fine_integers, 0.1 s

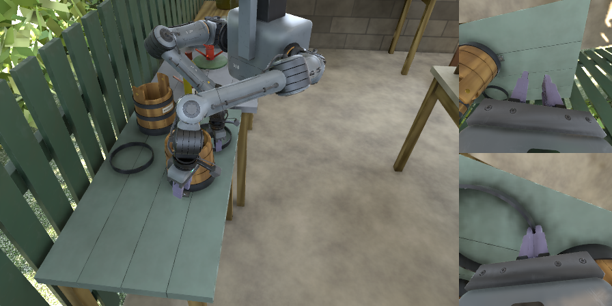R 250 -28 15, 1 0 -100, 38 93 0, 4. L 649 257 265, 7 -20 -98, 94 33 0, 30. Base. Camera 988 820 970, -52 -54 -66, -72 70 -1
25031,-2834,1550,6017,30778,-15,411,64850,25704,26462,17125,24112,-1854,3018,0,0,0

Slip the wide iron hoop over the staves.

25031,-2834,1950,6034,30775,-17,44,64848,25704,26465,17125,24112,-1855,5518,2,-10,-1
